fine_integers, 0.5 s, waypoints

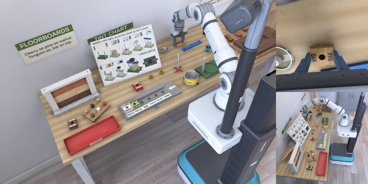R 723 -146 23, 0 -1 -100, -10 -99 1, 57. Base. Camera -484 748 1119, 63 -26 -73, -48 -87 -10
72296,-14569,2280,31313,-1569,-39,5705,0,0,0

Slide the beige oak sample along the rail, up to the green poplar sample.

71715,-14145,6607,31285,-2183,7,4702,-7,0,-1
